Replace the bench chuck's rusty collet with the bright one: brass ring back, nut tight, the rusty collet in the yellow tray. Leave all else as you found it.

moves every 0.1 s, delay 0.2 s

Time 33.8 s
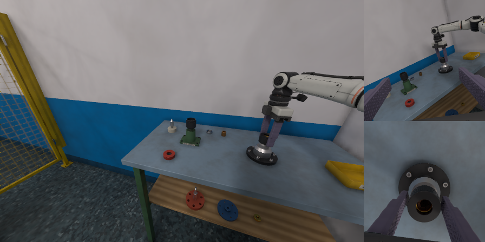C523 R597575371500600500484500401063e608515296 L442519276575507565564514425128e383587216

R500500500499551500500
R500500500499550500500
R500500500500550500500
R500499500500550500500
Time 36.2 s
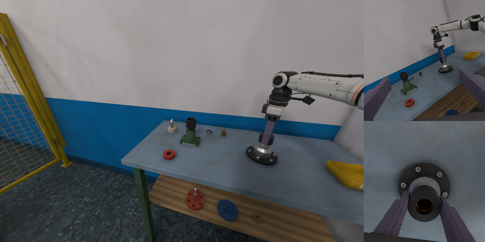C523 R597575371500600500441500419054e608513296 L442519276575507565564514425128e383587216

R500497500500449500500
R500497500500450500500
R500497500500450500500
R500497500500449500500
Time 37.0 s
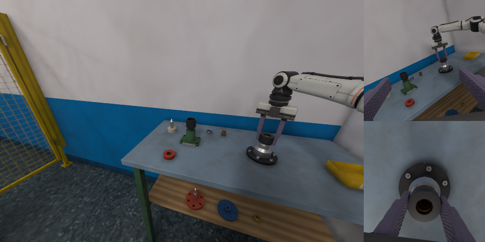C523 R597575370500600500579500438054e609516296 L442519276575507565564514425128e383587216

R500496500500471500500
R500497500500490500500
hold
hold
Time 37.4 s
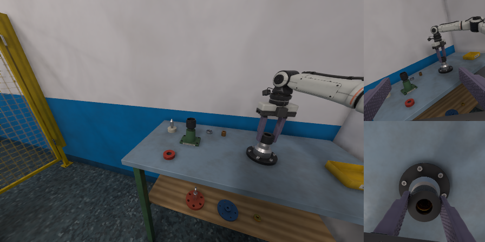C523 R597574371500600500599500489054e609516297 L442519276575507565564514425128e383587216

R500488499
R499477499
R497472498
R494476496499501499500
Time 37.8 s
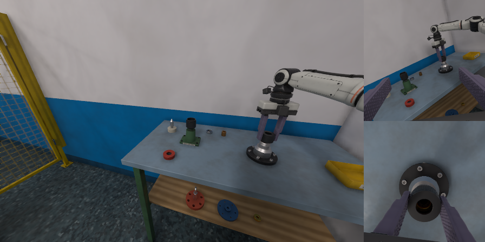C523 R597571370500600500599500489054e608516297 L442519276575507565564514425128e383587216

R483485490500502500500
R471495483500503500500e509500492
R462504477500504500500
R457513475499505500500
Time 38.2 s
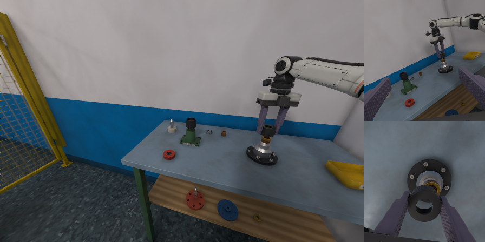C523 R592563367500600501599500487054e607512296 L442519276575507565564514425128e383587216

R458522475499506501500
R463531477499506501500
R471540482500505501500
R479546487500505501500
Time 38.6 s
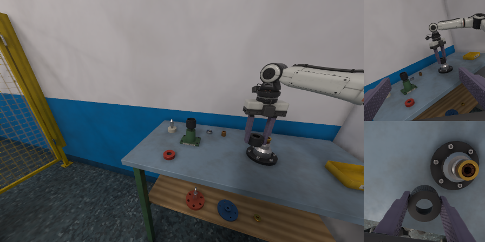C523 R574570357501600500598499479054e611513293 L442519276575507565564514424128e383587216

R488545492499505501500
R495538496
R498526499500502500500
R500516500500501500518
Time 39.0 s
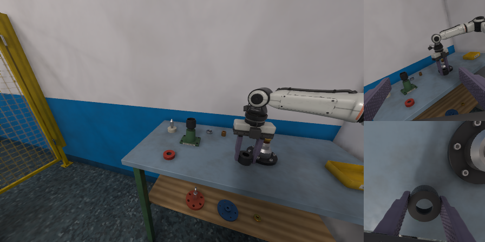C523 R566589352500600500596500472054e613518293 L442519276575507565564514425128e383587216

R500507500
R500502500
Re501503500
hold
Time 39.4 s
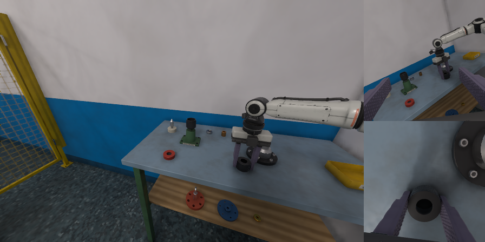C523 R566595352500600500596500471054e613520294 L442519276575507565564514425128e383587216

hold
hold
hold
R500490500
R500479500501500500500
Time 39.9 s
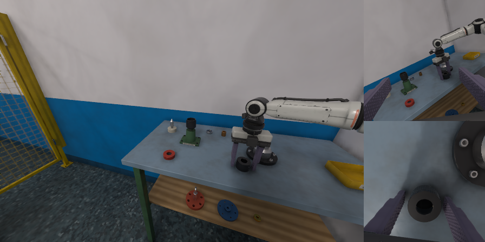C523 R566595352500600500596500471072e613520294 L442519276575507565564514425128e383587216

R500473501505499500500
R502472503508498499497
R505469506512498498500
R508468508515497497500
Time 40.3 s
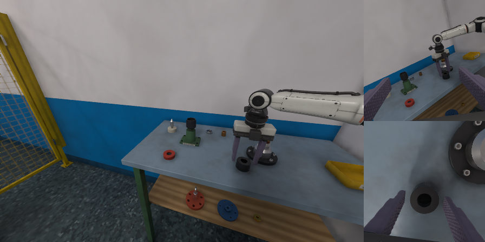C523 R566588352500600503596501472072e614519293 L442519276575507565564514425128e383587216

R513469510516497497500
R518472513516497497494
R523476515516496497500
R526480516516496497500
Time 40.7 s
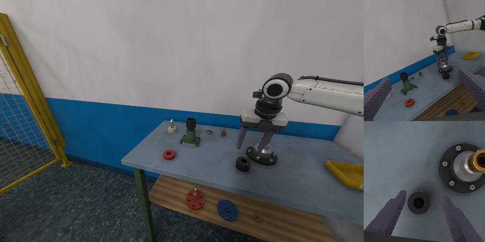C523 R569574356503597524597503476069e619519286 L442519276575507565564514424128e383587216

R528484517517497496500
R529487518517498496495
R530490518516498496500
R531493518516497496500
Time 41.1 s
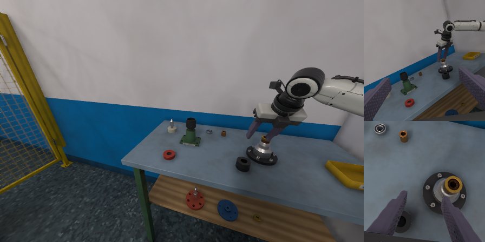C523 R582564364506586551598503483060e626527278 L442519276575507565564514424128e383587216

R528499516515497496500
R523504513513498496500
R513511508510499497500e504525485
R506517503506500498497e503516487
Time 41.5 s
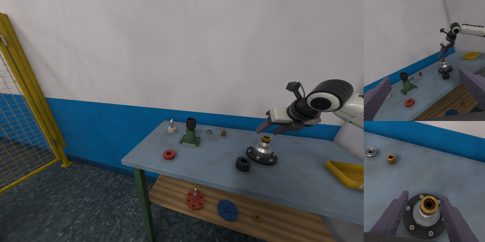C523 R595562371508572569599501488060e631543271 L442519276575507565564514424128e383587216

R502516501503500499497e501512492
R500511501
R499506500500500500497
R500503499499500500497
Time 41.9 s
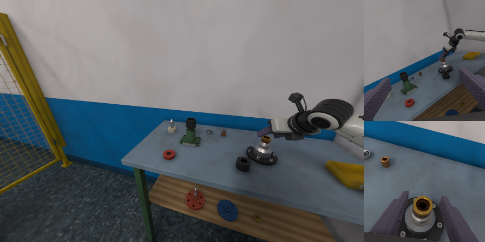C523 R597568373509566575599500488060e632552266 L442519276575507565564514425128e383587216

hold
hold
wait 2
R500500500500500500460
R500500500500500500460
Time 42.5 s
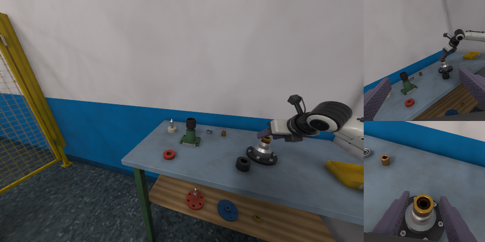C523 R597569372509566575599500489057e632553266 L442519276575507565564514425128e383587216

R500500500500500500463
hold
R500495500
R501485500500501500500
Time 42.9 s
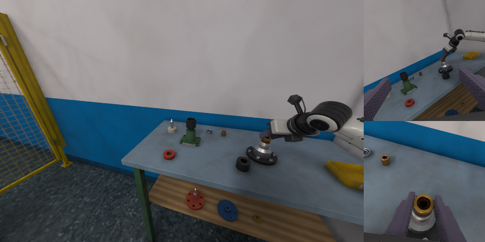C523 R597569372509566575599500489036e632553266 L442519276575507565564514425128e383587216

R506481497500503500500
R514485492500505500500
R527495485500508500500
R539505479500511500500
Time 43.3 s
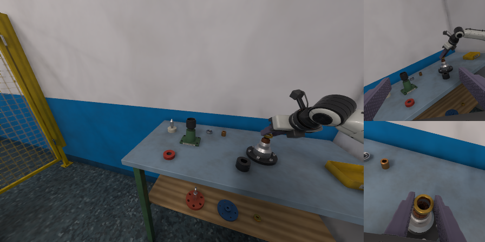C523 R598564372510566574599500487036e632551267 L442519276575507565564514425128e383587216

R545516475499514500500
R545524475499515500500
R541533478500515500500
R533542481500514499500e495525473
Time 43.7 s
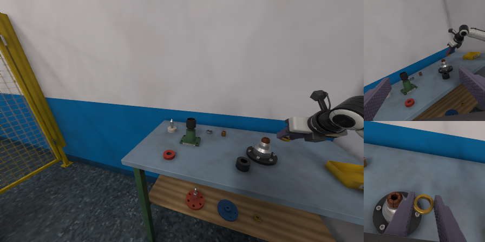C523 R613566363521566572596500472036e632562261 L442519276575507565564514425128e383587216

R523545487500513499500e496517477
R512541493501511499500
R505533497501507500500
R501522499500503500500
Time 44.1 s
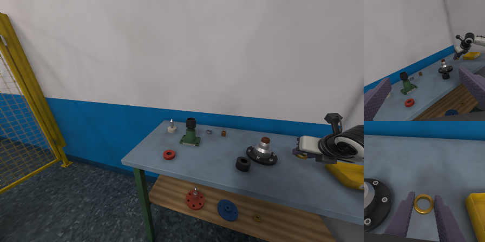C523 R628583355536566566588500452036e630573250 L442519276575507565564514425128e383587216

R500512500499501500522
R500505499
hold
R500500500
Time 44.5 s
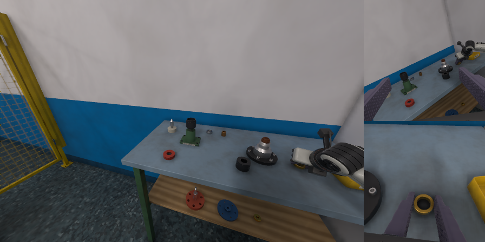C523 R629593355541566564584500446036e629575247 L442519276575507565564514425128e383587216

hold
hold
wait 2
R499489500500498500500
R499476501500496500500
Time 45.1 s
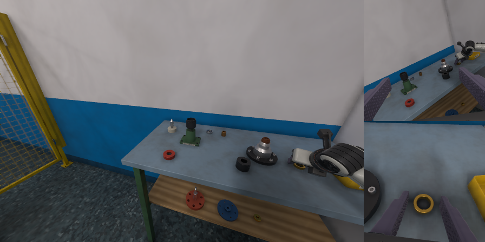C523 R629594355541566563584500446058e629575247 L442519276575507565564514425128e383587216

R496463502500493501500
R492455505500490501497
R486454508500489500500
R479457512500489500500
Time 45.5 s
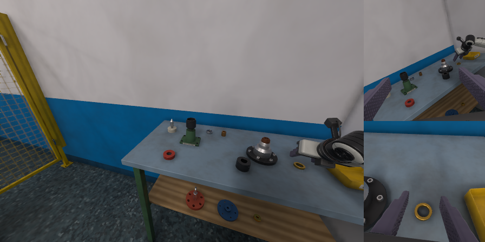C523 R628581355535566566588500453058e630573249 L442519276575507565564514425128e383587216

R471466516500489500500
R465476519500489500500
R459487523501489500500
R457496525501489500500
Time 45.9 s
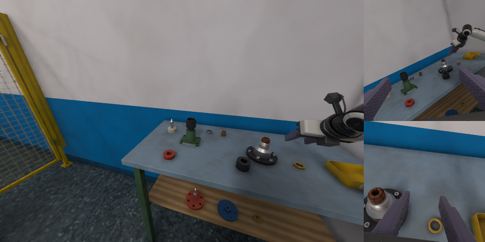C523 R620566360524566571594500467055e632564258 L442519276575507565564514425128e383587216

R462503522501490500500
R470510516501492500500
R482516509501494500500
R492519504501496500500
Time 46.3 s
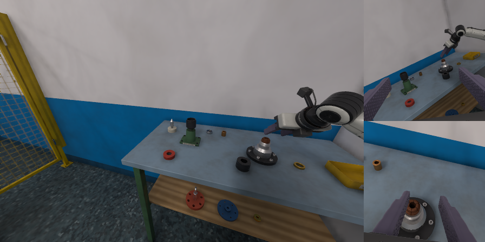C523 R601564371513566574599500484055e632553266 L442519276575507565564514425128e383587216

R498518501
R499513500
R500506500
hold
